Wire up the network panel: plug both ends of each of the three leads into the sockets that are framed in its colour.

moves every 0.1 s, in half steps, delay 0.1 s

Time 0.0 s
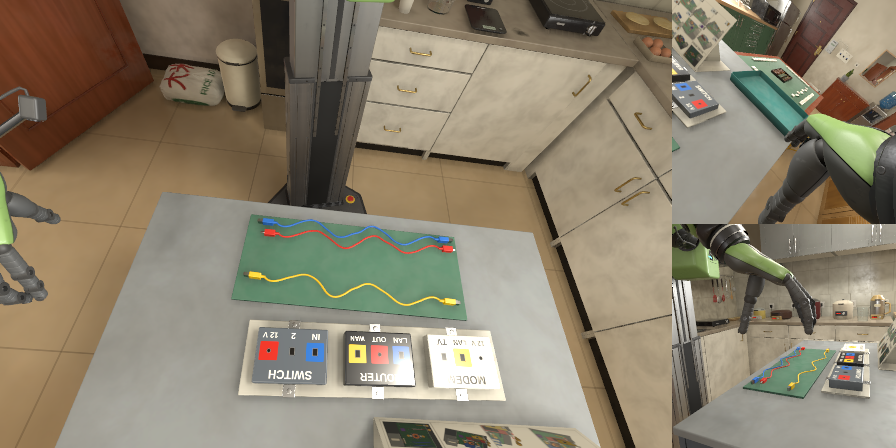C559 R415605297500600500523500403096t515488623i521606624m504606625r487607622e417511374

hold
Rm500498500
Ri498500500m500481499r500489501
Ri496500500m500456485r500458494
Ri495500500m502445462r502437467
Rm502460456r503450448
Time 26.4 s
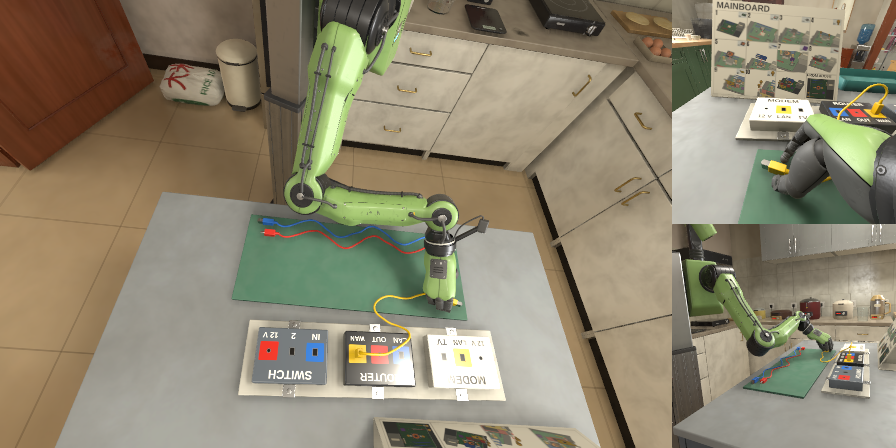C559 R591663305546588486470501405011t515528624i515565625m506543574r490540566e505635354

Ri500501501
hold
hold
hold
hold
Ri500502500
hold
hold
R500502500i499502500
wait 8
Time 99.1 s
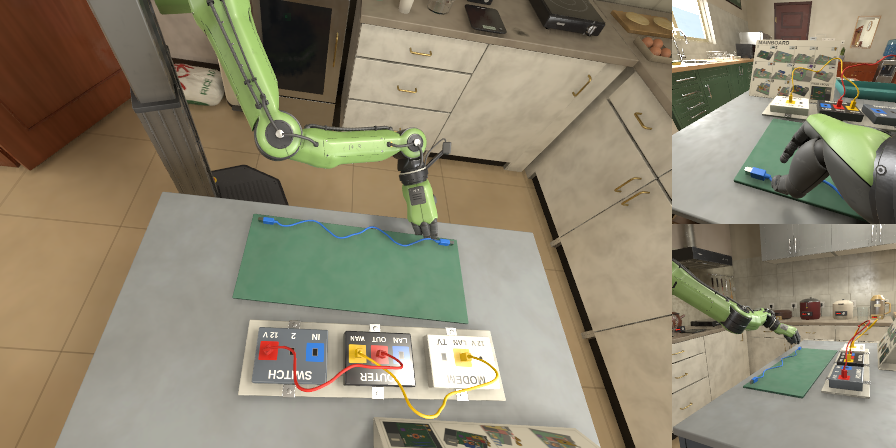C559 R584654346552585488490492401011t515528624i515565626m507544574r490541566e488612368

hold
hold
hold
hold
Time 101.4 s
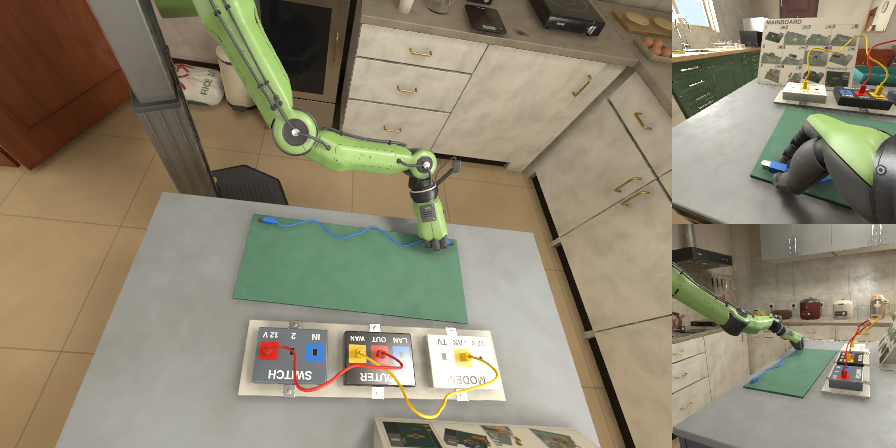C559 R594663344553585496493500400005t515531624i516559626m507544574r490541566e496613376

Rt500502500
Rt500510497i501490496m500500499r500500498
R502496501499498502500t500512497i501490496m500500497r500500497
R502486501494492506500t501514497i502489496
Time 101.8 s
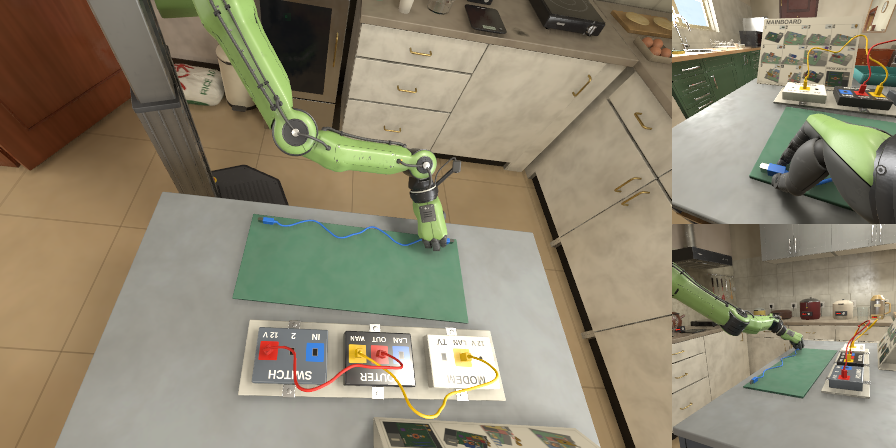C559 R594663344553585496493500400003t515530625i516554626m507544574r490541566e496613376

R499468495484482511500t501515497i502488496m500500497r500500497
R493450484473472521500t501513496m500500497r500500497
R486444473464466529500i502486495m500500497r500500497
R478450463460464532500m500500497r500500497
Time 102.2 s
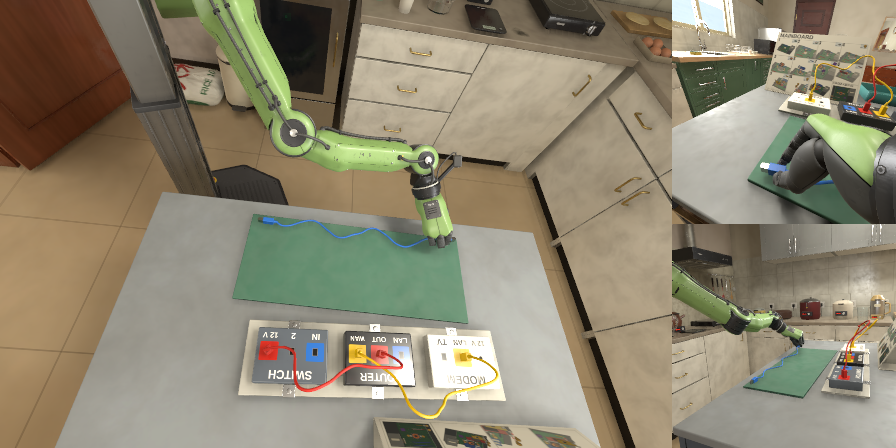C559 R593657342546589493506489401001t515533625i516555626m507544570r490541562e495611372

R472460453459466534500t502512497m500500497
R467470443459468534500m500500497r500501497
R464476436459470534500
R460482431458472535500m500500497r500501498
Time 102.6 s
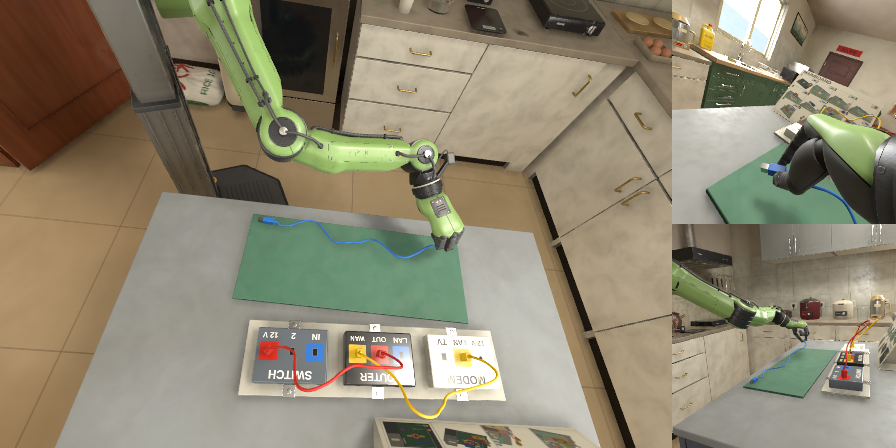C559 R586648330525593472539464415002t515532625i516554626m507544566r490541558e488603361

R457486428458472538500
R454492426460472539500m500501498r499501499
R453498423460472539500
R453502423464472541500
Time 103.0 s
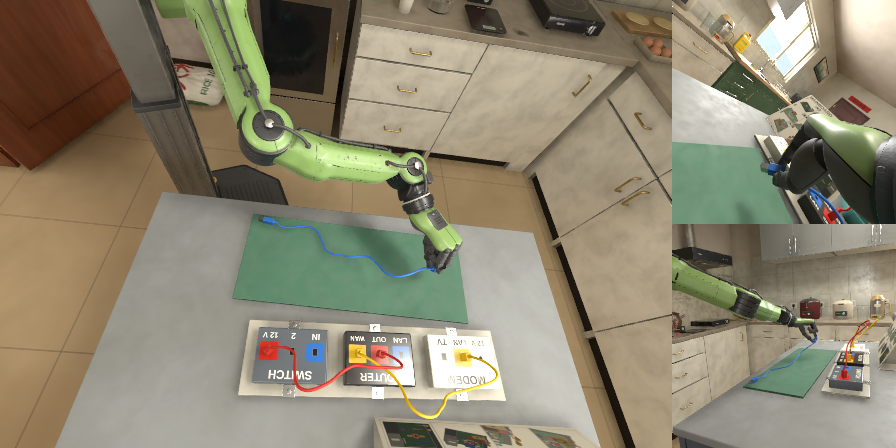C559 R576645314509585449565456438002t515532625i516554626m507545563r490542556e482593352

R453504423465474542500
R453504423465472542500
R456502427469470544500
R461502430471470544500
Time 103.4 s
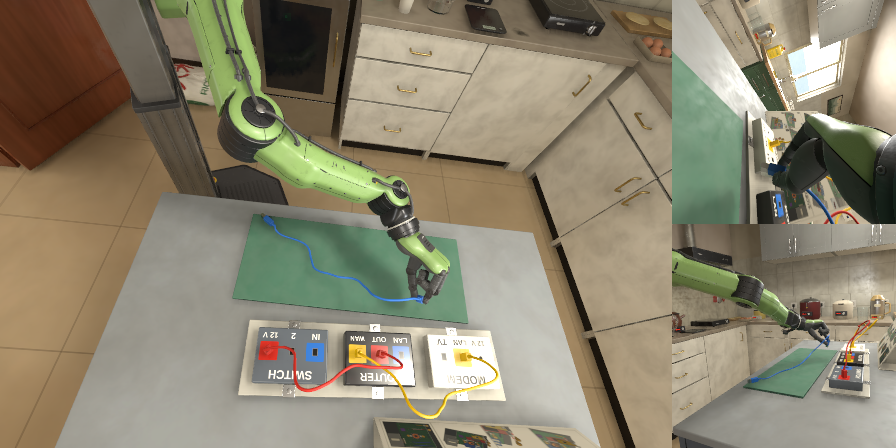C559 R567645298498572431585465461002t515532625i516554626m507545563r489543556e480586348

R467502438475470541500
R474504447479468539500
R482504461485472533500
R488506477491478523500
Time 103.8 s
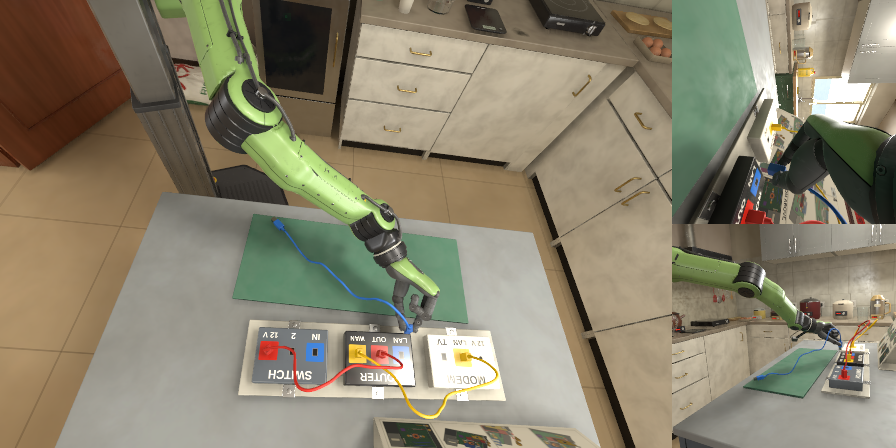C559 R559645283496556417599492490002t515532625i516554626m507545563r489543556e479577346

R493504489496486514500
R496502495
hold
R499500502500500500500
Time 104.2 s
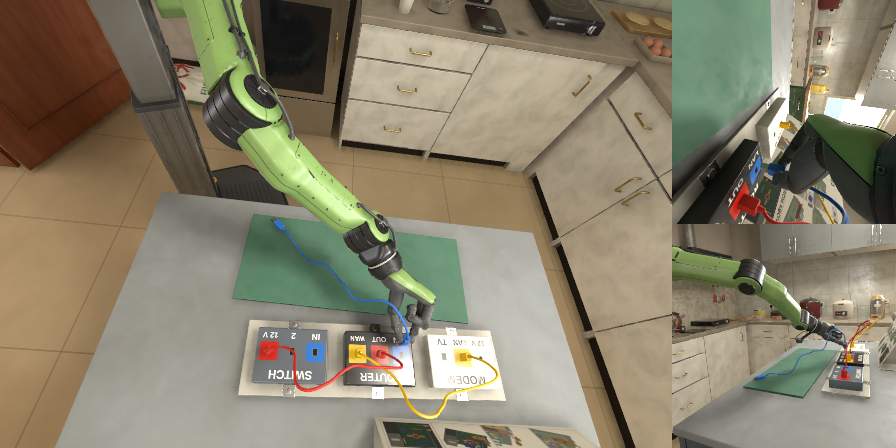C559 R558646281499553415600500499002t515532625i516554626m507545563r489543556e479576345

hold
hold
R502500485505500496500
R503500472507500492500
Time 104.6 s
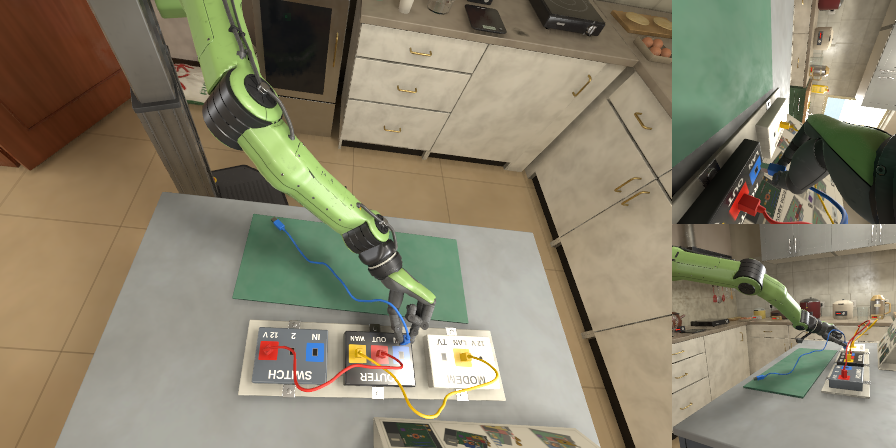C559 R558646281499553415600500499002t515532625i516554626m507545563r489543556e479577346

R501504471
R503508479
R503510490
R503510499
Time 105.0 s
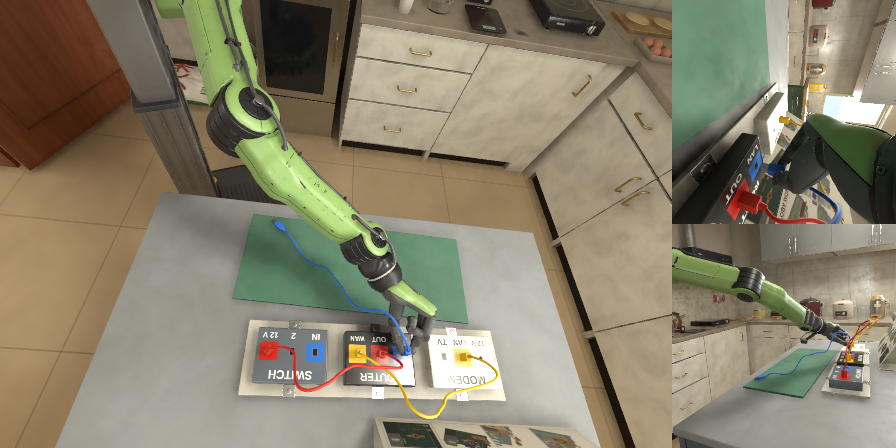C559 R558647275501555417600497499002t515532625i516554626m507545563r489543556e478585347

hold
hold
hold
R500500500
R501502498
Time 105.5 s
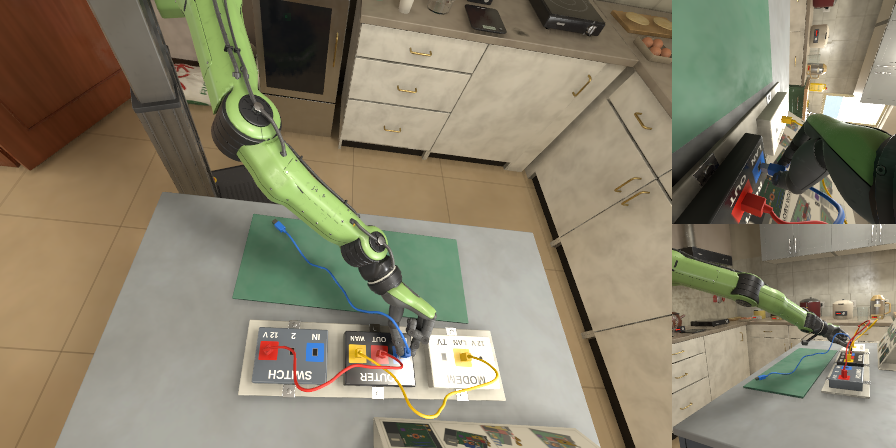C559 R559648275501555417600497499002t515532625i516554626m507545563r489543556e479586348

R500506500
R500508500
R500508500
R500508500t500513496i502487495
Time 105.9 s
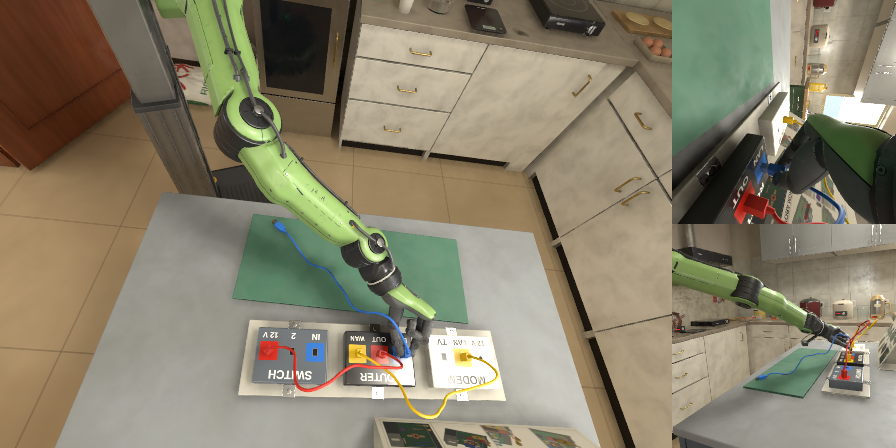C559 R559650275501555417600497499002t515532625i516554626m507545563r489543556e479588349

R497512501
R496514500502500501500t502516495i503485494
R496512500t503517494i503482493
R496510500t504519493i504479491
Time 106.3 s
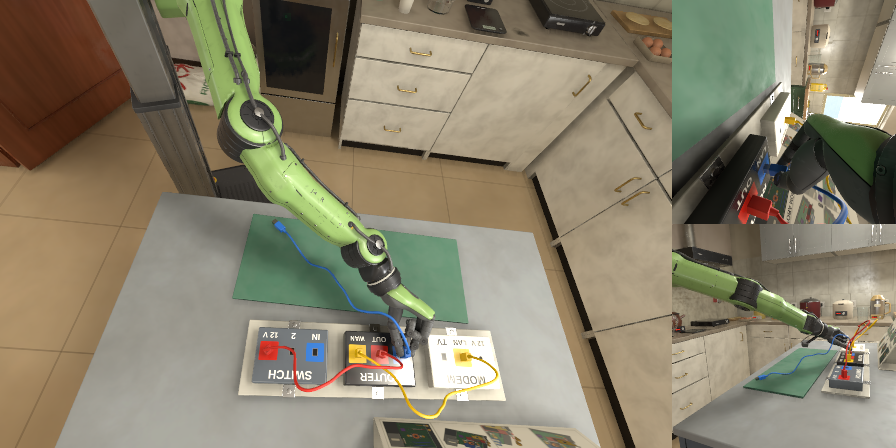C559 R559651275501556417600497499001t513533624i516555626m507545563r489543556e479590350

Rt505521493i505477490
Rt505522492i505474488
Rt505523491i505473487
R497506498
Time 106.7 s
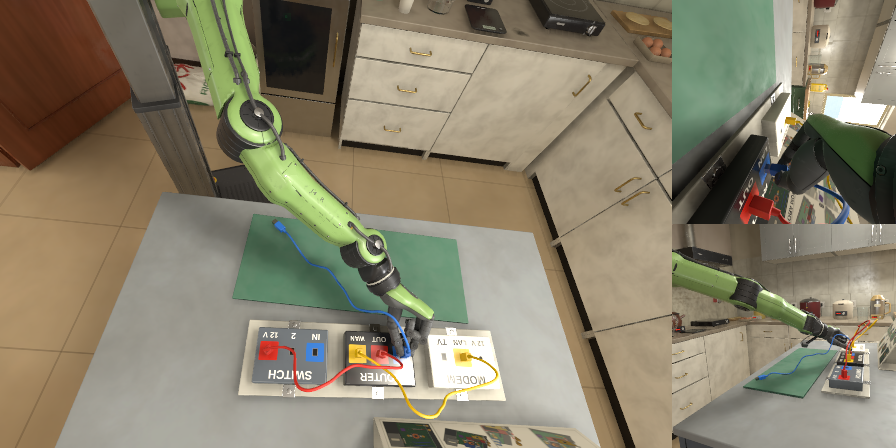C559 R559651276501556417600497499001t513534624i516555626m507545563r489543556e479590350

R497502498t506524491i505474488
hold
R495504501
R493506500
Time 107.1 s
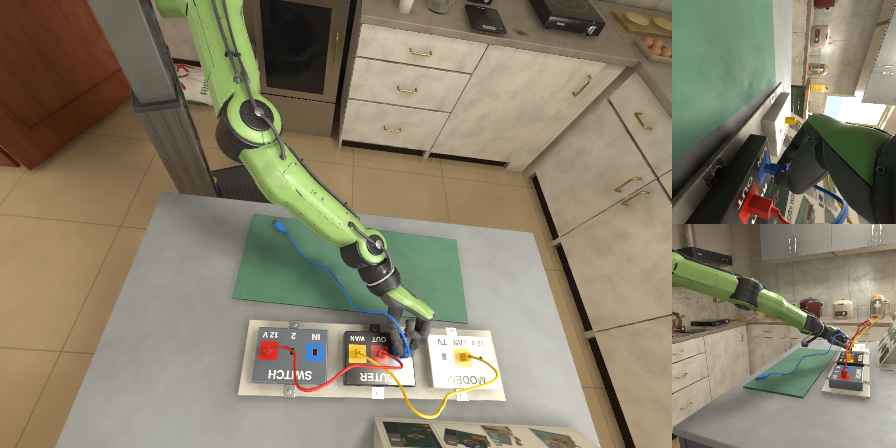C559 R558651275501556417600497499001t514534624i516555626m507545563r489543556e479589349

R493506496
R496508495
R498510496
R499510497
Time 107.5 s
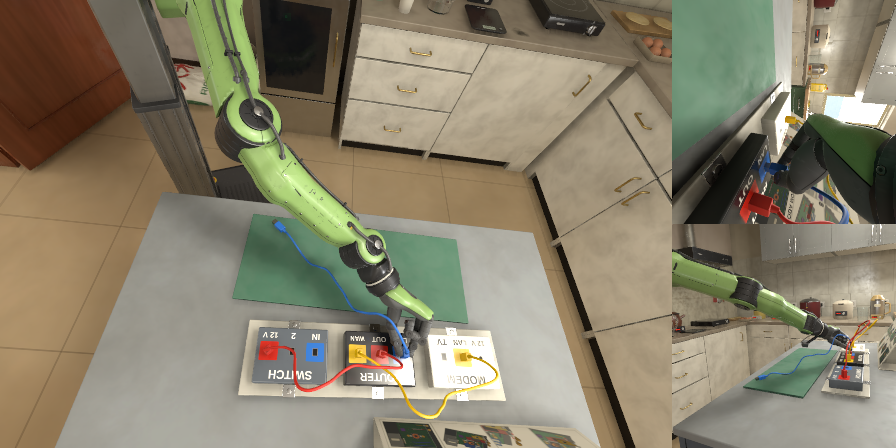C559 R558651275501556417600497499001t514534624i516555626m507545563r489543556e479589349

R500510500
hold
R496510500
hold
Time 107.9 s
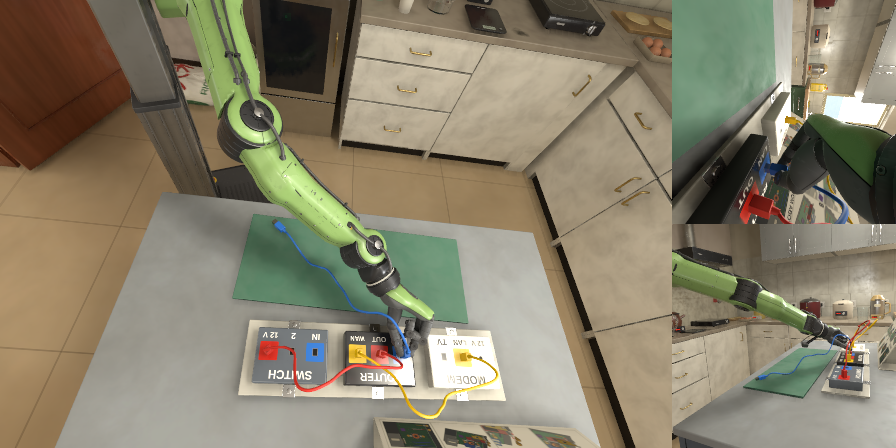C559 R558651275501556417600497499001t513534624i516555626m507545563r489543556e479590350

hold
hold
R497506498
R497504498
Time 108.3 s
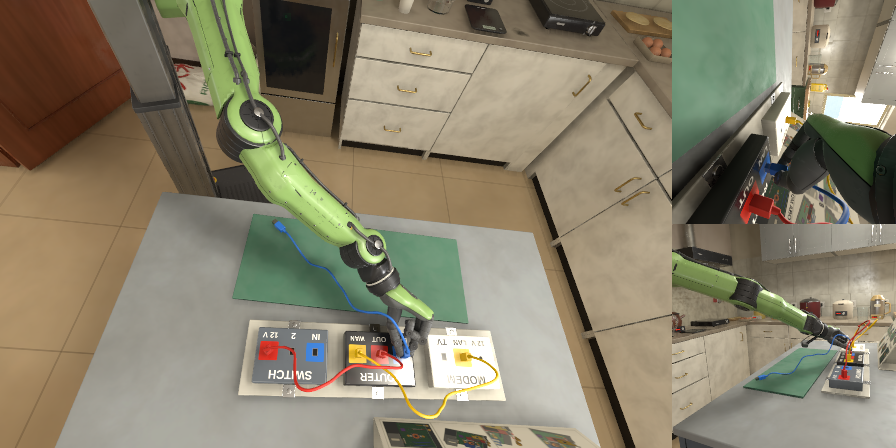C559 R558651275501556417600497499001t514534624i516555626m507545563r489543556e479589349

R496504500
hold
hold
R495506497
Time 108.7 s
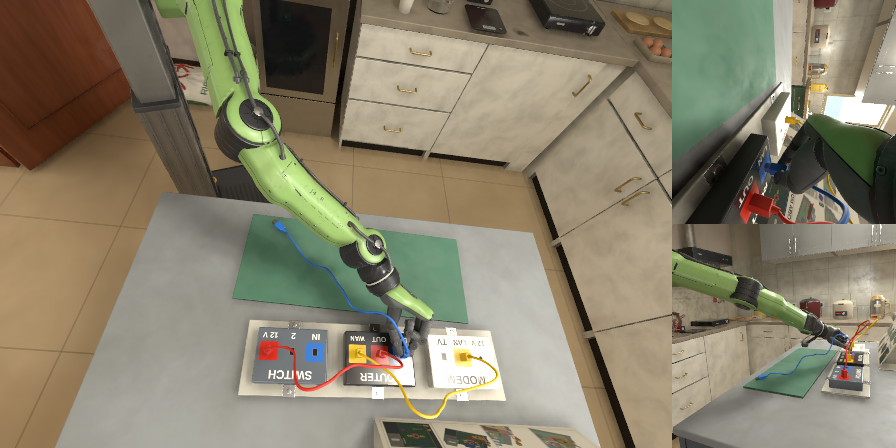C559 R558651275501556417600497499001t514534624i516555626m507545563r489543556e479589349

R496508495
R498508496
R499510497
R500510500
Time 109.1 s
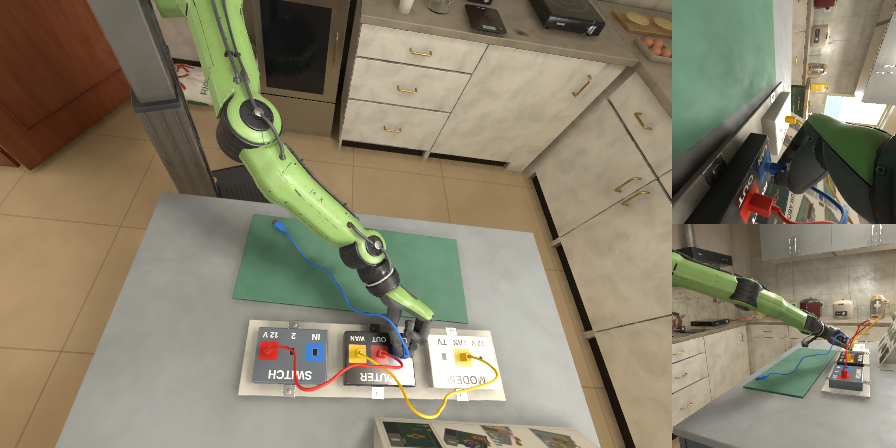C559 R558651275501556417600497499001t514534624i516555626m507545563r489543556e479590350

Rt506524491
R496510500
hold
hold
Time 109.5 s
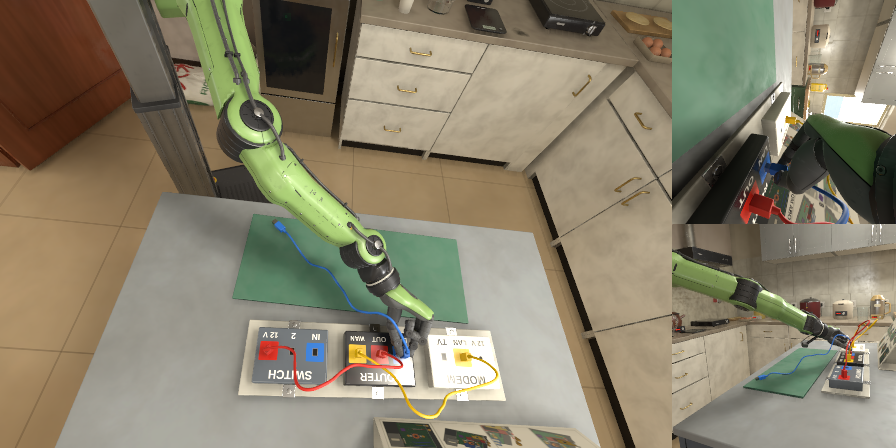C559 R558651275501556417600497499001t515534624i516555626m507545563r489543556e479590350

hold
hold
R498502499t504518494i503480492
R501500498t501506498i501493498
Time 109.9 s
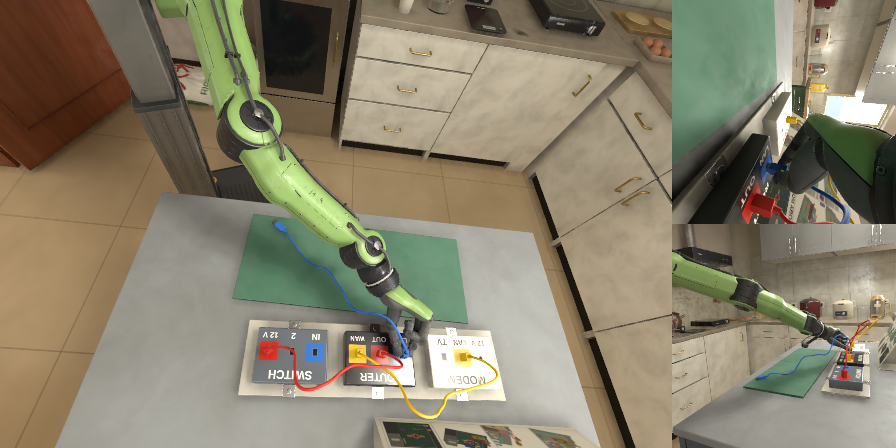C559 R558651275501556417600497499001t515534624i519555627m507545563r489543556e479590349

Rt499499500i498500500
R497502501t498497500i494502499
R498490499500500500500t500497500i498503499
R498482499t500497500
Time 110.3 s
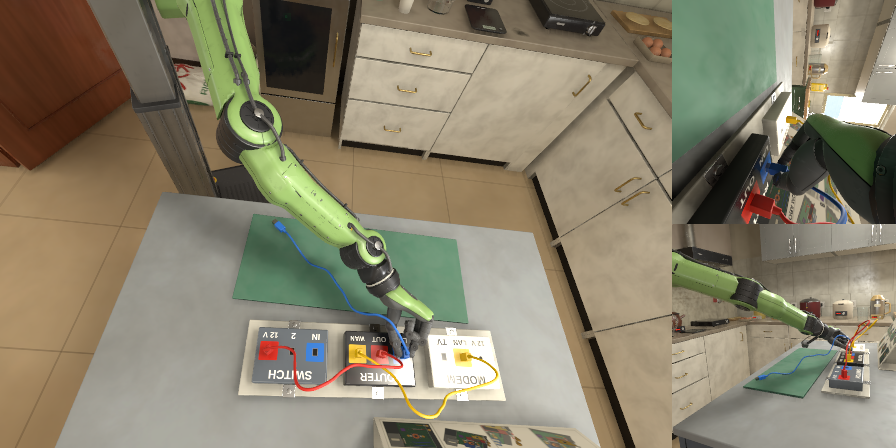C559 R558650275501556417600497499005t514531624i516557626m507545563r489543556e479589349

R498476499498500499500t500498500
R497478501t501500500i499504500m500500502r500499502
R499486502t500503500i499503500m500500504r500499505
Ri500501500m500499504r501498506
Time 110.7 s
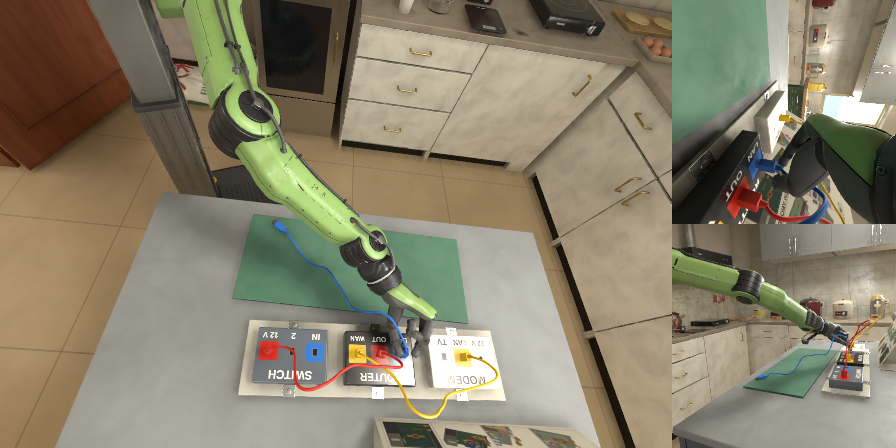C559 R558646275501555417600497499007t515530624i515561626m507545565r489542558e478583347

Rt500503500m499499507r501498506
Rr500499505
Rt500504500i500494500m500500506
R498500503t500505500r500500502
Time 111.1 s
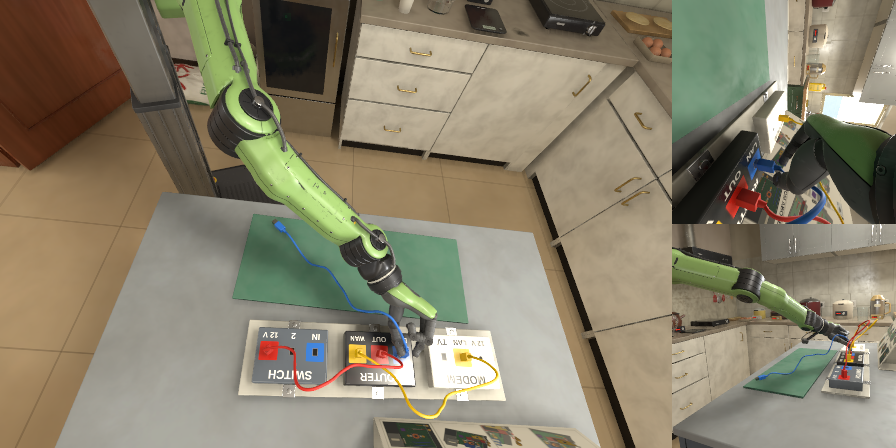C559 R558646275501555417600497499003t515533624i516560626m506544572r490540565e478583347

R499500506t501505500i501493500m500500502
R500500504500500500500t500505500i501493499
Rt500506500i500497499
Rt500507499i500498499
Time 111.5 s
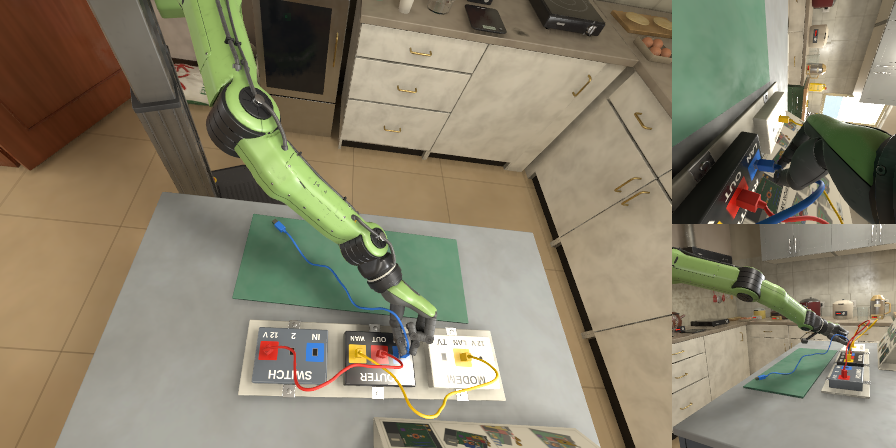C559 R558646276501555417600497499000t514536625i516555627m506544574r490540566e478582347

Ri501497499
R499506497t501510496i502487496m500500499r500500499
R499514495t502514495i503482494m500500497r500500497
R496520495502500501500t502514495i503482494
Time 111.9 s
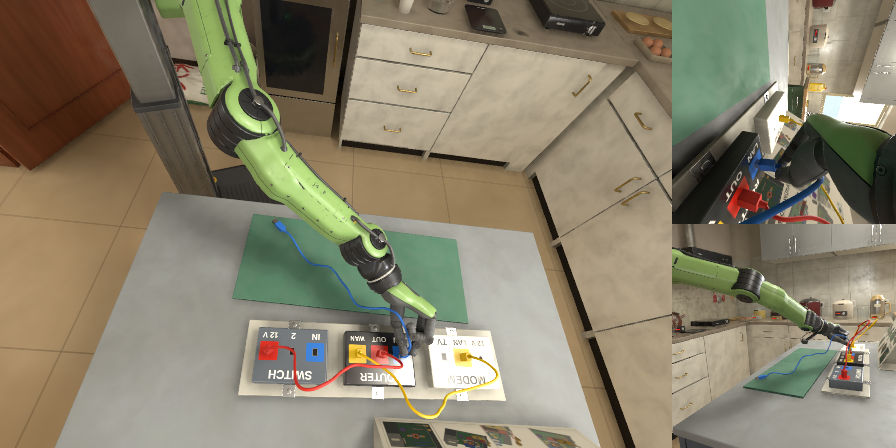C559 R558647275501555417600497499000t514539625i516556627m506544574r490540565e478583347

R492528498t503517494i504479492m500500497r500500497
R491532499t503519493i504477491m500500497r500500497
R492536498503502502500t504521491i505474489m500500497
R489538498t505523490i506471487m500500497r500500497
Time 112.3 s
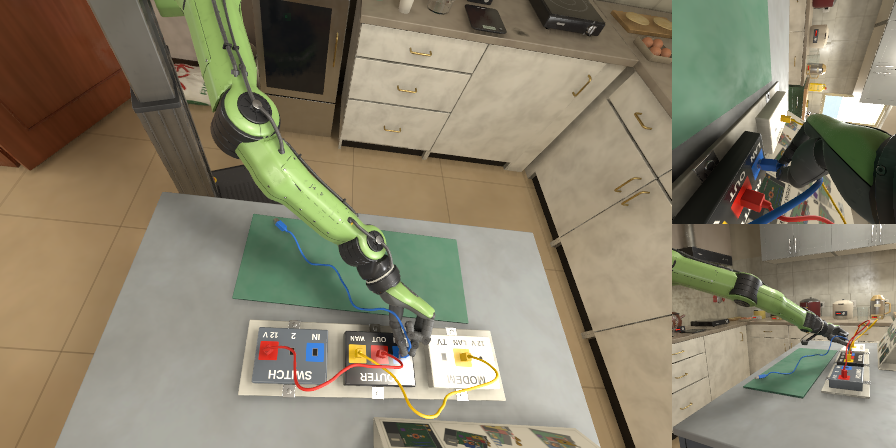C559 R558648275501555417600497499000t512541624i516557627m506544569r490540561e479587348

R488540500t505524489i506469486m500500497
R491540499504500505500m500500497r500501497
Rm500500497
R491540499m500500497r500501498
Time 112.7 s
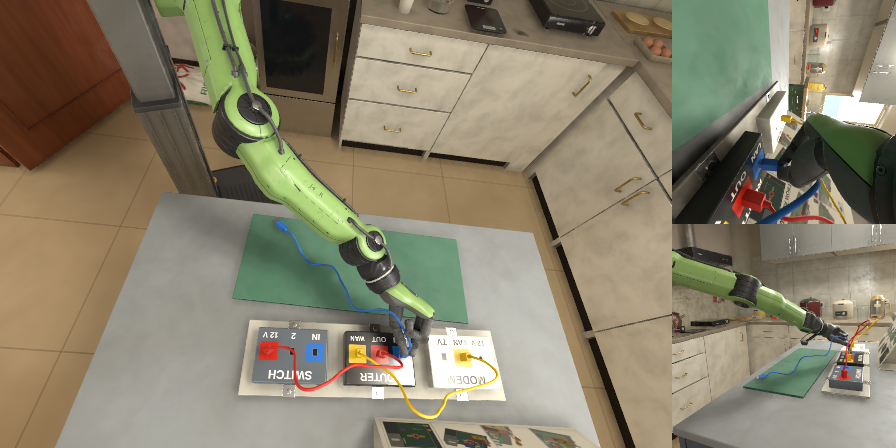C559 R557648275501555416600497498000t512542624i516557627m506544565r490541558e479588349

R492540498i506468485m500501498r500501498
hold
Rm500501499r500501499
Rr500501499
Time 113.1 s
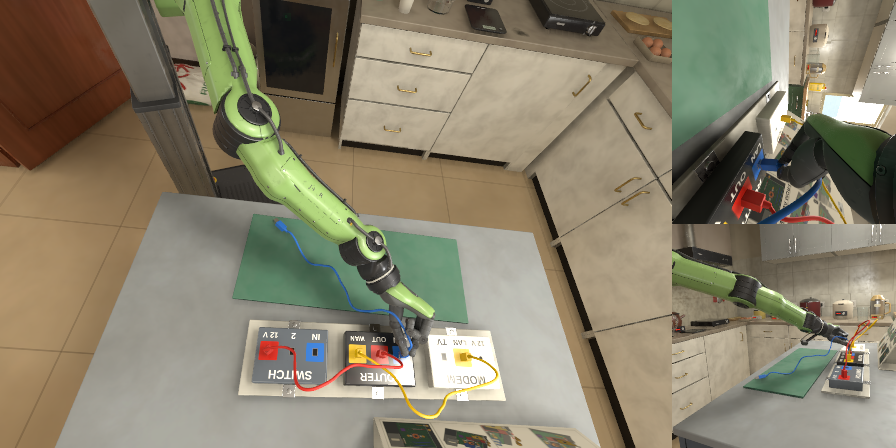C559 R558648275501555416600497499000t512542624i516557627m506545563r490542556e479588349

hold
hold
hold
R491528495503500502500
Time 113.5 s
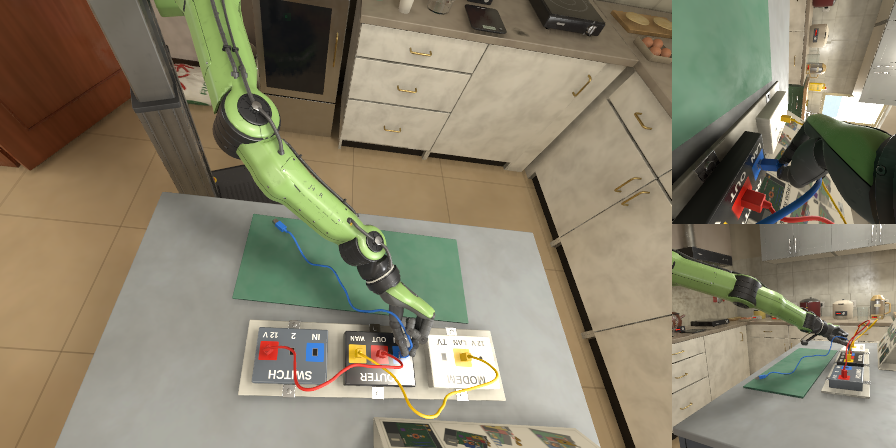C559 R558648275501555416600497499000t512542624i516557627m506545563r490543555e479588349

R492518493
R492522493
R489528496
R486532496
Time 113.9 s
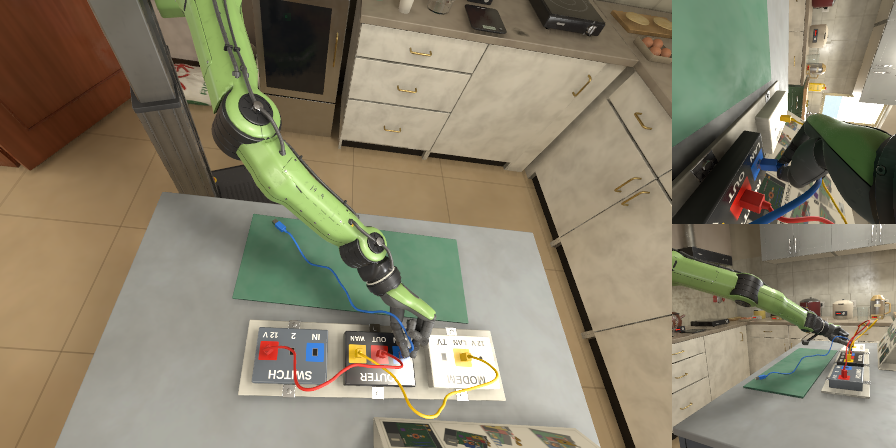C559 R558648275501555417600496499000t512542623i516556627m506545563r490543555e479587348

R486538496502502504500
R486542496
R485544498504500505500
R487542499
